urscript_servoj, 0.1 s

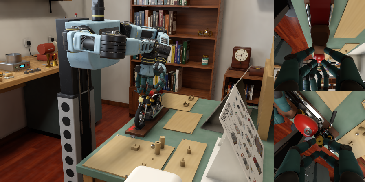R joints 92 29 -97 119 94 -90 136, 325 -75 982, -10 -9 -99, 69 -72 0, 14, tips 18 -14 131, 19 16 131, -19 5 127, -19 -6 127. L joints 79 63 -98 132 -89 45 63, 338 46 972, 1 -62 -79, 100 1 1, 22, tips 18 19 130, 19 -19 130, -19 -13 128, -19 13 128. Torso joints 739. Base. Camera 803 -1242 1370, -38 88 -29, 91 40 2
servoj([1.6055, 0.5054, -1.6969, 2.0826, 1.6439, -1.5629, 2.3784]) # right
rq_move(222) # right
set_thumb([0.018, -0.014, 0.131]) # right
set_index([0.019, 0.016, 0.131]) # right
set_middle([-0.019, 0.005, 0.127]) # right
set_ring([-0.019, -0.006, 0.127]) # right
servoj([1.3841, 1.1017, -1.7019, 2.3118, -1.5512, 0.7795, 1.1021]) # left
rq_move(205) # left
set_thumb([0.018, 0.019, 0.130]) # left
set_index([0.019, -0.019, 0.130]) # left
set_middle([-0.019, -0.013, 0.128]) # left
set_ring([-0.019, 0.013, 0.128]) # left
set_torso([0.739])
set_base([0.000, 0.000, 0.0000])

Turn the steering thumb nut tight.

servoj([1.5992, 0.5145, -1.6888, 2.0823, 1.6543, -1.5550, 2.5275]) # right
rq_move(255) # right
set_thumb([0.018, 0.001, 0.124]) # right
set_index([0.019, -0.005, 0.121]) # right
set_middle([-0.019, -0.006, 0.121]) # right
set_ring([-0.019, 0.006, 0.122]) # right
servoj([1.3736, 1.0973, -1.7099, 2.3033, -1.5577, 0.7702, 1.0961]) # left
rq_move(241) # left
set_thumb([0.018, 0.015, 0.129]) # left
set_index([0.017, -0.014, 0.129]) # left
set_middle([-0.019, -0.012, 0.128]) # left
set_ring([-0.019, 0.012, 0.128]) # left
set_base([0.000, 0.000, -0.0001])
